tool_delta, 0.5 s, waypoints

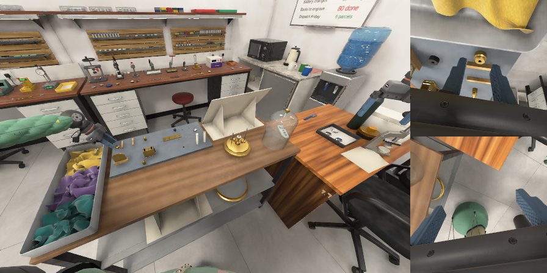R 659 281 431, 0 100 1, 89 0 -47, 110. L -531 548 564, 44 89 13, -29 0 96, 38. Base. Head 4 41. Camera 603, 0 66 75, 100 0 0

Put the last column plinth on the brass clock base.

R501500500500500500500 L500502526500501500500 B500500500
